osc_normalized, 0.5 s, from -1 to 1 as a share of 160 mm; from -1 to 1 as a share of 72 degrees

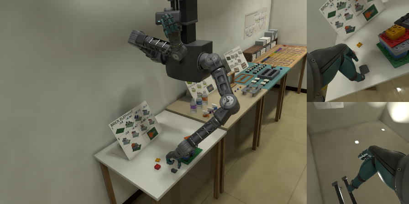R 396 159 1702, 11 -41 91, 63 73 25, 96, tips 15 -12 123, 21 106 124, 4 106 125, -13 107 122. L 480 221 816, 0 0 -100, -10 100 0, 34, tips 15 -13 125, 15 -80 126, 6 -44 74, -10 -40 66. Base. Camera 1350 999 1862, -62 -64 -44, -68 73 -11

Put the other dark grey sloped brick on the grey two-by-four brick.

[0.000, 0.000, 0.000, 0.000, 0.000, 0.000, -1.00, 0.000, 0.000, 0.000, 0.000, 0.000, 0.000, 0.000, 0.000, 0.000, 0.000, 0.000, 0.000, 0.009, -0.020, -0.185, 0.006, 0.003, 0.008, 0.48, 0.000, -0.043, 0.000, 0.000, 0.046, 0.001, 0.000, 0.000, 0.000, 0.000, 0.000, 0.000, 0.000, 0.000, 0.000]
